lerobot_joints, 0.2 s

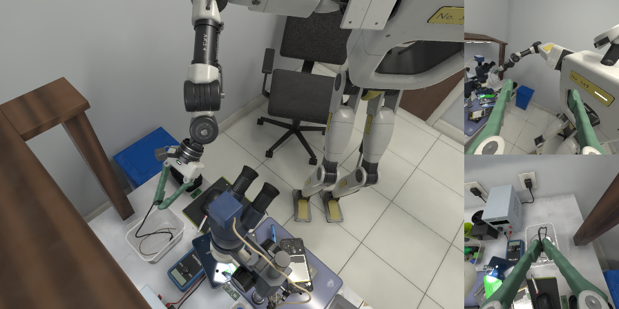R joints 24 94 -37 97 -23 -31 -52, 483 -798 213, 51 -47 -72, -67 -74 0, 4. L joints 93 35 -41 104 -64 53 -105, 416 48 634, -50 -85 -16, -87 48 12, 124. Torso joints 515. Camera 857 -642 960, -59 5 -81, 0 100 5
{"right_j1.pos": 24.1, "right_j2.pos": 93.7, "right_j3.pos": -37.1, "right_j4.pos": 96.8, "right_j5.pos": -22.6, "right_j6.pos": -31.0, "right_j7.pos": -51.8, "right_grip.pos": 3, "left_j1.pos": 93.3, "left_j2.pos": 35.3, "left_j3.pos": -40.9, "left_j4.pos": 104.3, "left_j5.pos": -63.7, "left_j6.pos": 52.7, "left_j7.pos": -105.1, "left_grip.pos": 100, "t1.pos": 515.1}

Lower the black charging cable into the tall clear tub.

{"right_j1.pos": 24.9, "right_j2.pos": 87.5, "right_j3.pos": -35.4, "right_j4.pos": 91.1, "right_j5.pos": -25.4, "right_j6.pos": -29.2, "right_j7.pos": -56.3, "right_grip.pos": 0, "left_j1.pos": 93.3, "left_j2.pos": 35.3, "left_j3.pos": -40.9, "left_j4.pos": 104.2, "left_j5.pos": -63.7, "left_j6.pos": 52.8, "left_j7.pos": -105.2, "left_grip.pos": 100, "t1.pos": 515.2}
